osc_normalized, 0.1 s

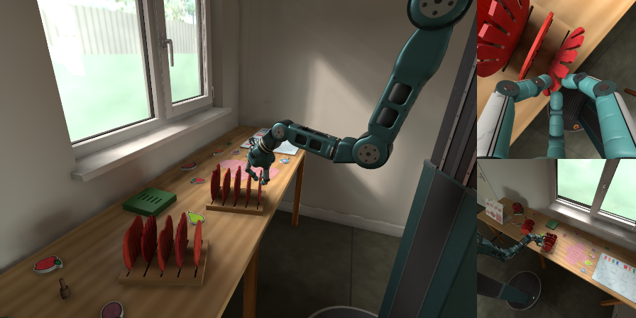R 415 -271 898, -4 -34 -94, -99 13 -1, 17, tips 0 -16 153, 15 9 152, -15 9 152. Base. Camera 470 649 1353, 3 -92 -38, -100 -4 1

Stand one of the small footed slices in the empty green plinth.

[0.000, 0.000, 0.000, 0.000, 0.000, 0.000, 0.87, 0.000, 0.009, 0.000, -0.007, -0.004, 0.000, 0.007, -0.004, 0.000, 0.000, 0.000, 0.000]
